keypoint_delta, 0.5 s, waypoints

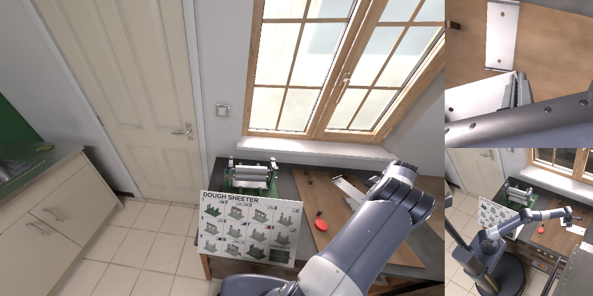R 734 646 414, 17 98 6, 37 -1 -93, 2. Base. Camera 798, 0 61 79, 100 0 0

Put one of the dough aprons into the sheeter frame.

R396453629487500505494500520 B500500500
